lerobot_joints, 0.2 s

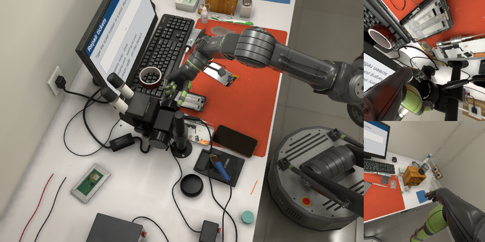R joints 139 13 -80 92 -78 102 -99, 360 29 1214, 0 0 -100, 100 0 0, 96, tips 15 -12 123, 21 106 124, 4 106 125, -13 107 122, -28 104 102. L joints -44 132 0 92 72 -77 9, 341 643 912, -65 75 -9, -56 -39 73, 58, tips 17 -15 125, 25 -87 126, 7 -88 125, -10 -40 61, -21 -40 55. Torso joints 324. Camera -254 904 1926, 45 -22 -87, -49 -87 -3
{"right_j1.pos": 138.8, "right_j2.pos": 12.6, "right_j3.pos": -79.9, "right_j4.pos": 91.7, "right_j5.pos": -77.8, "right_j6.pos": 102.0, "right_j7.pos": -98.5, "right_grip.pos": 100, "right_thumb_x.pos": 14.9, "right_thumb_y.pos": -12.0, "right_thumb_z.pos": 123.1, "right_index_x.pos": 21.1, "right_index_y.pos": 105.6, "right_index_z.pos": 124.2, "right_middle_x.pos": 3.9, "right_middle_y.pos": 106.3, "right_middle_z.pos": 125.3, "right_ring_x.pos": -12.6, "right_ring_y.pos": 106.7, "right_ring_z.pos": 121.6, "right_little_x.pos": -28.2, "right_little_y.pos": 104.3, "right_little_z.pos": 102.2, "left_j1.pos": -44.0, "left_j2.pos": 132.2, "left_j3.pos": -0.4, "left_j4.pos": 92.5, "left_j5.pos": 72.3, "left_j6.pos": -77.3, "left_j7.pos": 8.5, "left_grip.pos": 60, "left_thumb_x.pos": 17.3, "left_thumb_y.pos": -14.6, "left_thumb_z.pos": 124.5, "left_index_x.pos": 25.5, "left_index_y.pos": -86.7, "left_index_z.pos": 125.5, "left_middle_x.pos": 6.9, "left_middle_y.pos": -88.2, "left_middle_z.pos": 125.1, "left_ring_x.pos": -9.7, "left_ring_y.pos": -40.1, "left_ring_z.pos": 61.0, "left_little_x.pos": -21.1, "left_little_y.pos": -39.8, "left_little_z.pos": 55.2, "t1.pos": 324.0}

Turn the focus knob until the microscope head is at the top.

{"right_j1.pos": 138.8, "right_j2.pos": 12.8, "right_j3.pos": -79.9, "right_j4.pos": 91.9, "right_j5.pos": -77.8, "right_j6.pos": 102.1, "right_j7.pos": -98.5, "right_grip.pos": 100, "right_thumb_x.pos": 14.9, "right_thumb_y.pos": -12.0, "right_thumb_z.pos": 123.1, "right_index_x.pos": 21.1, "right_index_y.pos": 105.6, "right_index_z.pos": 124.3, "right_middle_x.pos": 3.9, "right_middle_y.pos": 106.3, "right_middle_z.pos": 125.3, "right_ring_x.pos": -12.6, "right_ring_y.pos": 106.7, "right_ring_z.pos": 121.6, "right_little_x.pos": -28.2, "right_little_y.pos": 104.3, "right_little_z.pos": 102.2, "left_j1.pos": -45.4, "left_j2.pos": 132.6, "left_j3.pos": -1.8, "left_j4.pos": 99.0, "left_j5.pos": 57.7, "left_j6.pos": -83.5, "left_j7.pos": 37.5, "left_grip.pos": 45, "left_thumb_x.pos": 14.8, "left_thumb_y.pos": -26.6, "left_thumb_z.pos": 122.5, "left_index_x.pos": 22.5, "left_index_y.pos": -76.6, "left_index_z.pos": 125.4, "left_middle_x.pos": 6.0, "left_middle_y.pos": -78.2, "left_middle_z.pos": 124.1, "left_ring_x.pos": -9.8, "left_ring_y.pos": -40.6, "left_ring_z.pos": 58.3, "left_little_x.pos": -20.9, "left_little_y.pos": -40.0, "left_little_z.pos": 53.7, "t1.pos": 323.9}
